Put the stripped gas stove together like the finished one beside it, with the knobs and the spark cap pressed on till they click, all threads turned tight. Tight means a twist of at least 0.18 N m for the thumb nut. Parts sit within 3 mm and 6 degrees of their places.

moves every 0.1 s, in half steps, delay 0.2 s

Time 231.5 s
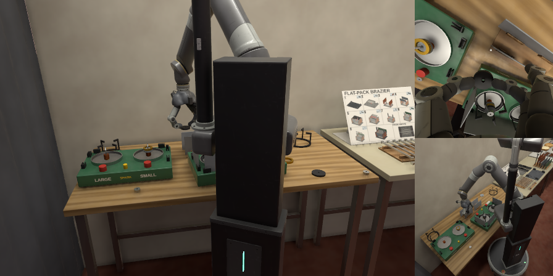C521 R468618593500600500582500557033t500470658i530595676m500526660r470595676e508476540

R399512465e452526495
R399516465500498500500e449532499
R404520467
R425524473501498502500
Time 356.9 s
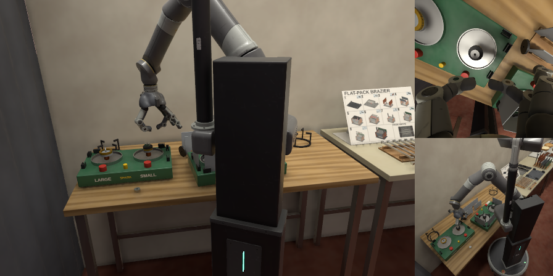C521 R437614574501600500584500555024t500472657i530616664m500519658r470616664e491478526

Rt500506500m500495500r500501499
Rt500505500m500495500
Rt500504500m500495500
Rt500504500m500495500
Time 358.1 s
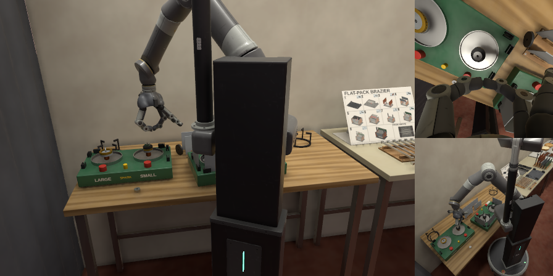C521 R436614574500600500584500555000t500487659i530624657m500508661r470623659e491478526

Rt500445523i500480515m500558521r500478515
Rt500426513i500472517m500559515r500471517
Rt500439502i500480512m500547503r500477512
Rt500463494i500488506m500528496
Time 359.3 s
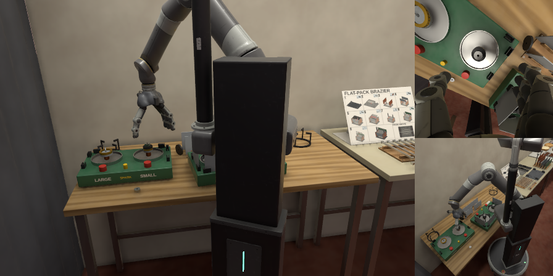C521 R437612575501600500577500564139t500416677i530581679m500579679r470581679e493477527

R519490538500432494500t500506500i500488500m500488500r500488500
R521494537500432494500t500507500i500488500m500487500r500487500
R522496535502430493500t500507499i500488500m500488500r500488500
R523498536502430495500t500508499i500488500m500488500r500488500
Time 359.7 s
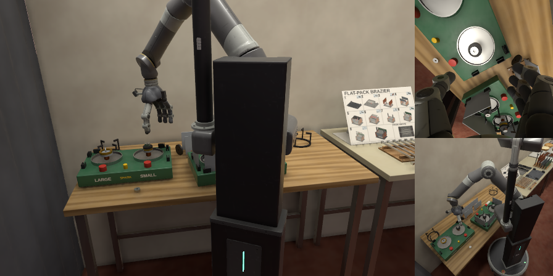C521 R441608583505600501536498593117t500425676i530568678m500566678r470567678e496477532

R521500537502432495500t500509499i500488500m500487500r500487500
R523504536504432494500t500510500i500488500m500488500r500488500
R522506535504432494500t500511500i500488500m500488500r500488500
R522506535505432496500t500511500i500488500m500488500r500488500
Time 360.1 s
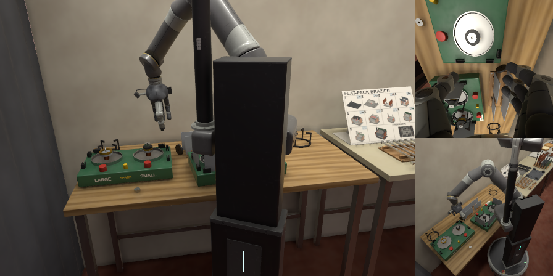C521 R446608591508600505483496599094t500434676i530554678m500551678r470553678e499478537

R523508536506432498500t500511500i500488500m500488500r500488500
R522510535506432498500t500511500i500488500m500488500r500488500
R522514535508432497500t500512500i500488500m500488500r500488500
R522518533508432499500t500512500i500488500m500488500r500488500
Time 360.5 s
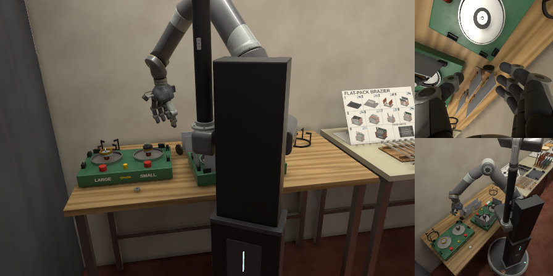C521 R451609599506599513436494576069t500445676i530540678m500537678r470539678e504478540

R521518531506432500500t500512500i500488500m500495500r500489500
R521522531505432502500t500512500i500495500m500495500r500495500
R521526531505432502500t500512500i500495500m500497500r500496500
R520528527505432502500t500512500
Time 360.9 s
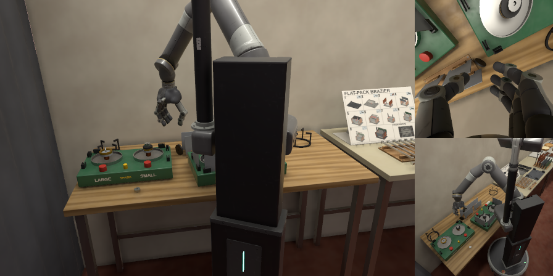C521 R455613606499598520406492533043t500458676i530526678m500524678r470525678e510478545

R517532524506432504500t500512500m500498500r500498500
R513538521506432504500t500505498i500496499m500496499r500496499
R512538517504432505500t500501500i500499500m500499500r500499500
R508536512504440505500t500503500i500498500m500499500r500499500
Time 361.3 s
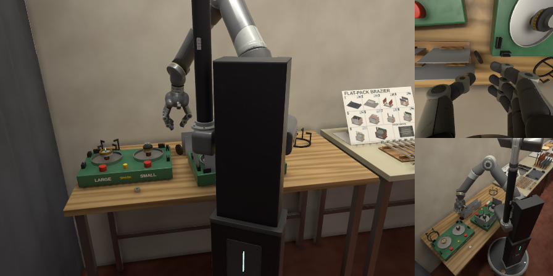C521 R459620612486597519402490481027t500471676i530521678m500521678r470521678e521481555

R504532507504452505500t500514496i500494498m500494498r500494498
R503520501501472504500t500504500i500501500m500501500r500501500
Rt500505498i500498499m500498499r500498499
R500500500t500496502i500504501m500504501r500504501
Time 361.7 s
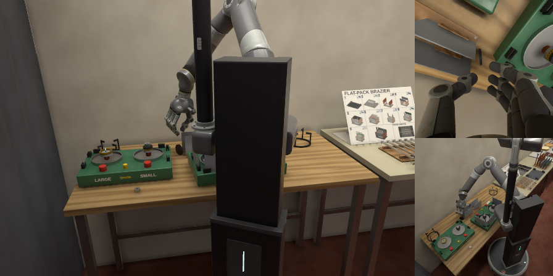C521 R461628615476596514421489440019t500476675i530518678m500519677r470519678e533489566

R499500498500500500500t500497502
R500502500
R503512501
R503528501
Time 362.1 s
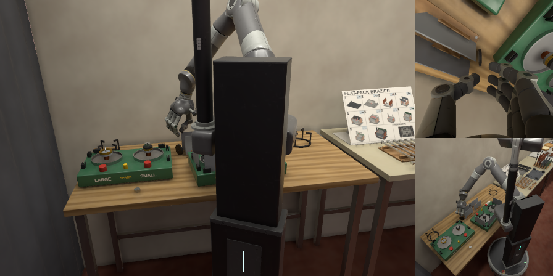C521 R460628615474596513424488436018t500479675i530519678m500519677r470519677e535491568

R500542500
R500552500
R500554500
R500554500
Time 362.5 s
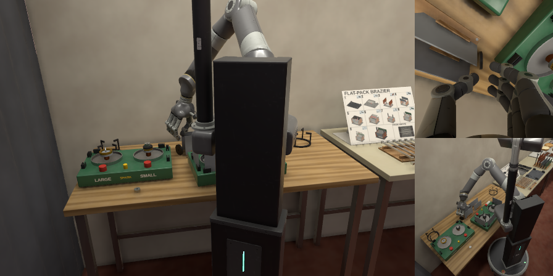C521 R461636615474596512424488436020t500477676i530520678m500520678r470520678e532496571

R502546499
R502536499
R500526500
R500518500
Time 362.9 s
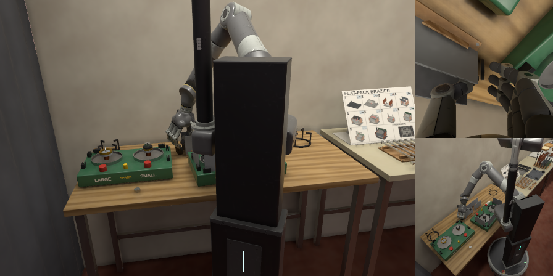C521 R461646615475596512424488436020t500477676i530520678m500520678r470520678e528501574

hold
hold
hold
hold
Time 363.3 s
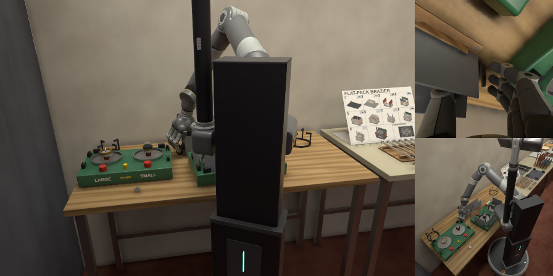C521 R461650615475596512424488436020t500477676i530520678m500520678r470520678e526503575

R500500500t500503500i500498500m500499500r500498500
Rt500505500i500496500m500496500r500496500
Rt500505500
Rt500505500i500496500m500496500r500496500
Rt500505500i500496500m500496500r500496500
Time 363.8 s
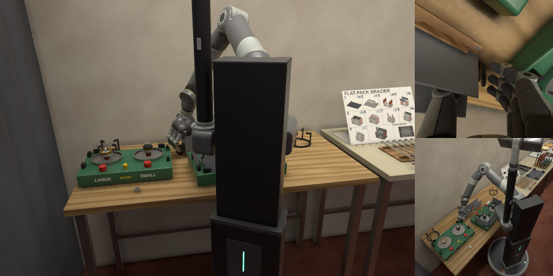C521 R461650615475596512424488436016t500480676i530518678m500519678r470518678e526503575

Rt500505500i500496500m500496500r500496500
Rt500505500i500495500m500496500r500496500
Rt500505500i500495500m500496500r500496500
Rt500500499i500495500m500501500r500496500
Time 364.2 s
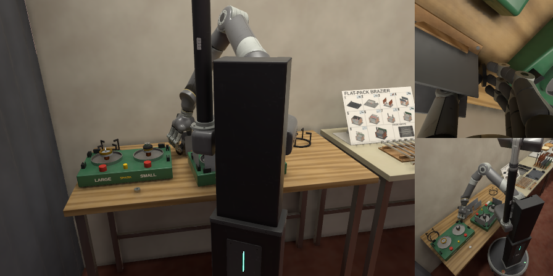C521 R461650615475596512424488436007t500485676i530514678m500514678r470514678e526503575

Rt500499499i500495500r500496500
Ri500500499r500496501
Rt500507498i500499499m500496499r500499499
Rt500514495i500497498m500493498r500497498
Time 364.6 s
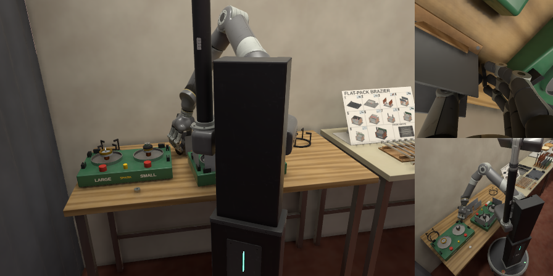C521 R461650615475596512424488436007t500485676i530509678m500515678r470510678e526503575

hold
Ri500495498m500493497r500497498
Ri500494498m500491497r500495498
hold
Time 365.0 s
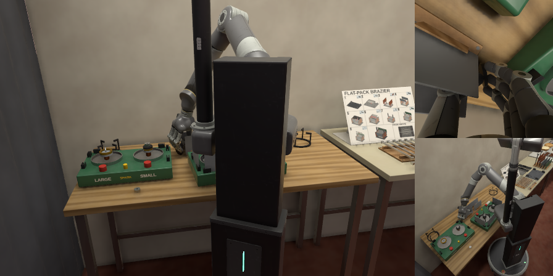C521 R461650615475596512424488436004t500488675i530510678m500515678r470509678e526503575

R500498500t500511495
R500494500
R500488500t500512495
R500482500i500494498m500490497
R502472499i500493497m500490496r500494497
R502460499t500513494m500489496
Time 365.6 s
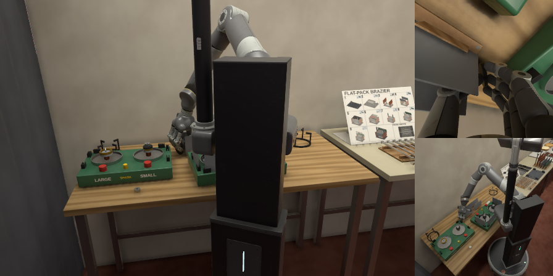C521 R461649615475596513424488436003t500488675i530509678m500515678r470509677e527502575

R502436499t500515493i500492497r500493497
R499412498m500489495
R491402486500502500500
R481408469498508501500m500488495
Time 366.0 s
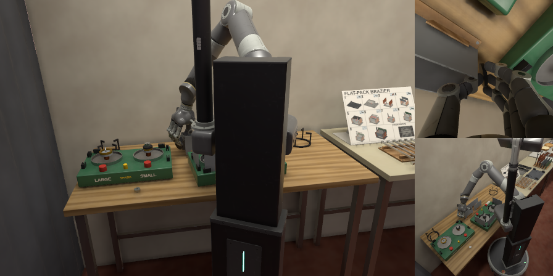C521 R461637615474596513424488436003t500488675i530509678m500515678r470509677e533494570

R467426448498510501500
R455444431500510500500
R449460420500510500500
R446470417500512500500
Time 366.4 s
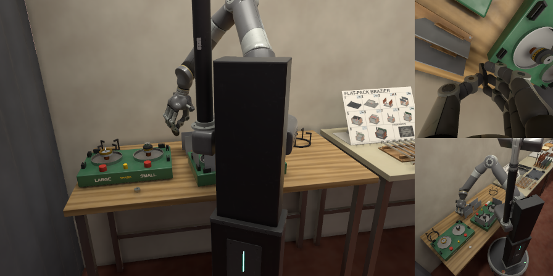C521 R455619607475596514420488441003t500488675i530509678m500514678r470509677e530481558

R446480415499512498500
R445486413499510498500
R445490413500510500500
R445494413500510500500
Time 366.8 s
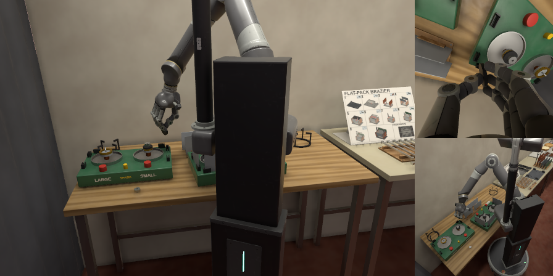C521 R445613591476596516416488447003t500488675i530509678m500514678r470509677e522476548

R445500413500510500500
R445506413500510500500
R446514415500510500500
R448522416500510500500
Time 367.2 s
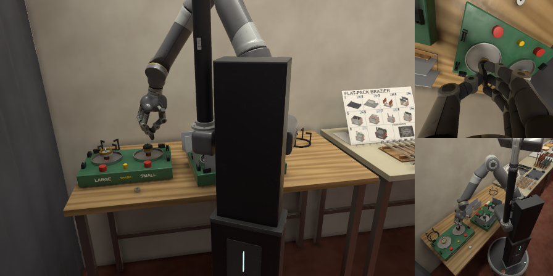C521 R433612572478596518412488454003t500488675i530509678m500514678r470509677e510473537

R457542430500510500500
R468564450500510500500
R483564474498508501500
R495550491
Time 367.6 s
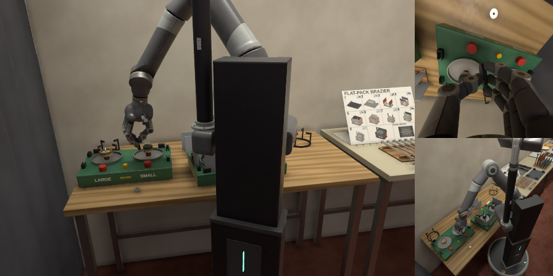C521 R421618554480596520409488461003t500488675i530509678m500514678r470509677e496475528

R502534499501500502500
R502522499
R502510499
R503502501
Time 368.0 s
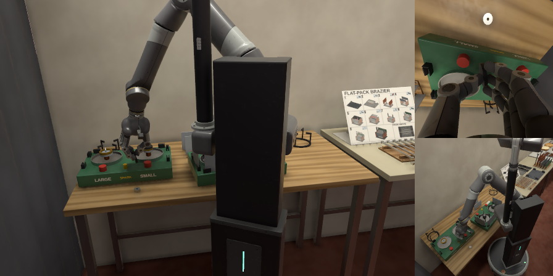C521 R419630551480596520407488464003t500488675i530509678m500514678r470509677e485482525

hold
hold
R504502499496500508500
R508504499493500515500
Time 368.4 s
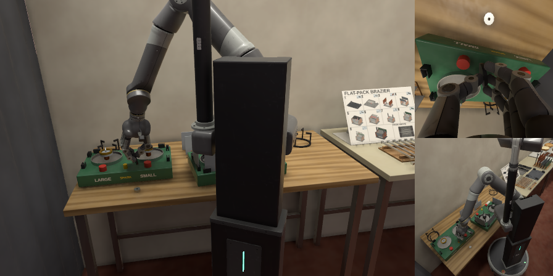C521 R419631551480596520407488464003t500488675i530509678m500514678r470509677e485482525

R511506501492500520500
R507508502493500517500
R502508499495500510500t500514494m500487495
R502508499
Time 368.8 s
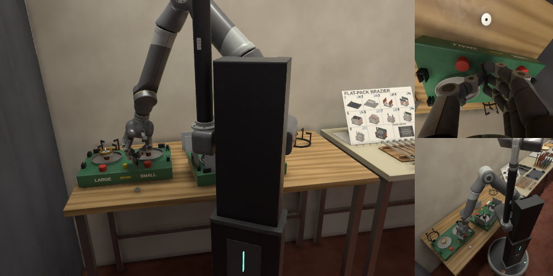C521 R420632551471594516409478465003t500488675i530509678m500514678r470509677e486481524

R503506501
R502504499
R500502500
hold
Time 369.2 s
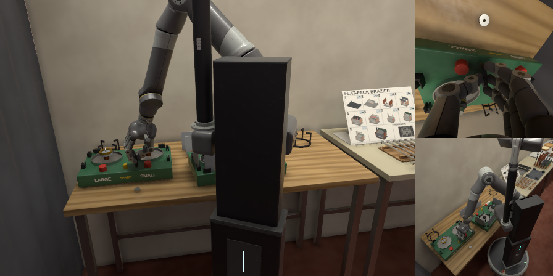C521 R420634551466593514410473466003t500488675i530509678m500514678r470509677e485482523

hold
hold
R500500500
R500502500
hold
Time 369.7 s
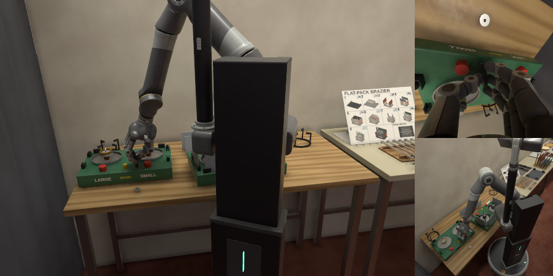C521 R420635551466593514410473466003t500488675i530509678m500514678r470509677e484482523

R502502499
hold
hold
R500502500t500510496i500494498m500490496r500495498
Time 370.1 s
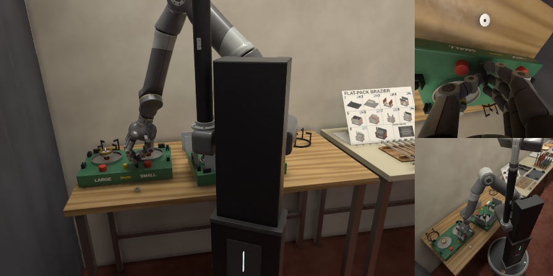C521 R420635551466593514410473465003t500488675i530509678m500514678r470509677e484482522

Rt500503499i500498499m500497499r500498499
Rt500499500i500501500m500501500r500501500
Rt500498500i500502500m500502500r500502500
Rt500497500i500503500m500503500r500504500
Rt500496500i500504500m500504500r500505500
Rt500491500i500511500m500507500r500511501
Ri500509500m500504500r500510501
Ri500506500m500501500r500506501
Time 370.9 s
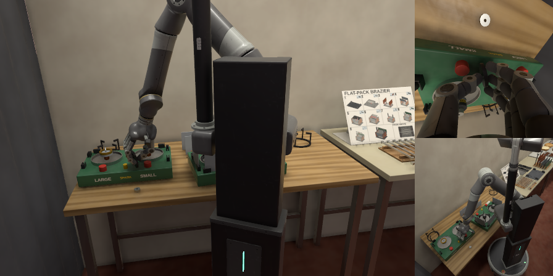C521 R420635551466593514410473466011t500484676i530513678m500519678r470513677e484482522

hold
hold
hold
hold
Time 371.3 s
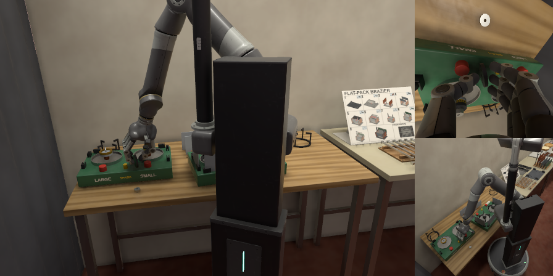C521 R420635551466593514410473466021t500478676i530520678m500521678r470521678e484482522

hold
R495494498t500499500i500501500m500501500r500501500
R492486496
R495478498
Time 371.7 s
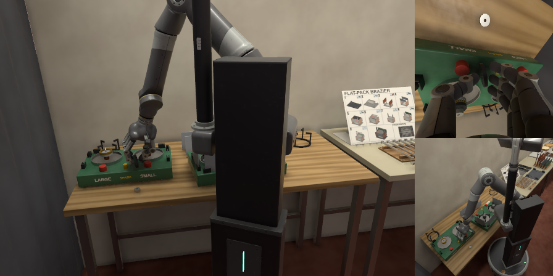C521 R420635551467593514410473466021t500477676i530520678m500521678r470521678e484482522

R499472498
R502466499501504497500
R500460500503510497500
R497460499504518492500
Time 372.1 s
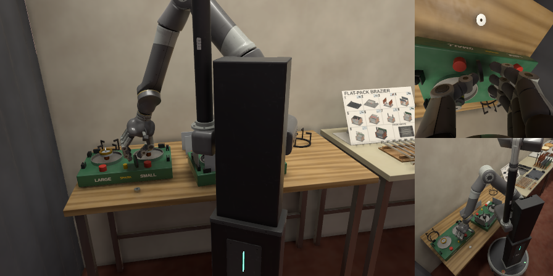C521 R419629550467593515410474466022t500476676i530521678m500522678r470521678e489479525

R497462497506526487500
R497466499507530485500
R497470497506530487500
R499476496506530487500
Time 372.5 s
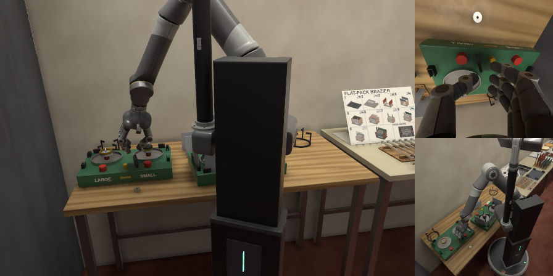C521 R419621550476594523404480479022t500476676i530521678m500522678r470521678e492476521

R497480499506528485500
R497486499504524486500
R497490499502520489500
R499494498502512493500
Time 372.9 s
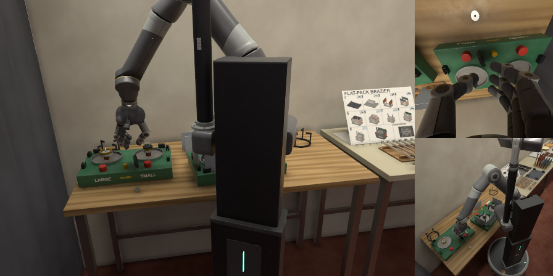C521 R419616550493595530400492503022t500476676i530521678m500522678r470521678e488476516

hold
hold
hold
Rt500496502i500506502m500503501r500505502
R500500500t500480506i500522505m500519505r500521505
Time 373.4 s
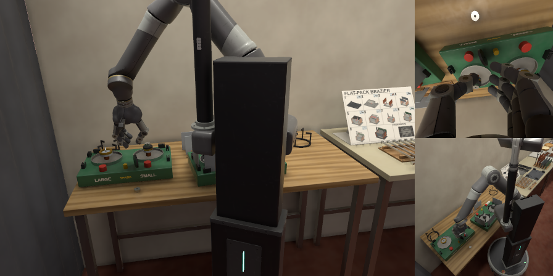C521 R419615550498595531400495508022t500476676i530521678m500522678r470521678e487477515

Rt500460507i500559503m500544505r500558503
Rt500443501i500581488m500558500r500582488
Rt500448496i500572480m500551495r500572481
Ri500542481r500543481
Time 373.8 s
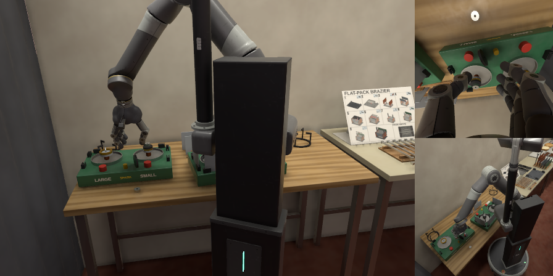C521 R419615550498595531400495508073t500453683i530558685m500550685r470557685e487477515

Rt500481494i500520488m500513496r500518489
Rt500491496i500512491r500513490
Ri500509493r500511491
R495500498504508501500t500506499i500507494m500492500
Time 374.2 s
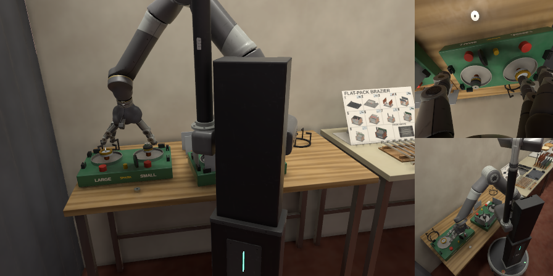C521 R419615550498595531400495508153t500411678i530616664m500590679r470615665e487477515

R485500494510522503500t500511500m500488500
R480506490515534501500t500511499
R479514488521544499500t500509499m500491499e447538469
R482522489525552498500t500507499m500490499e440552485
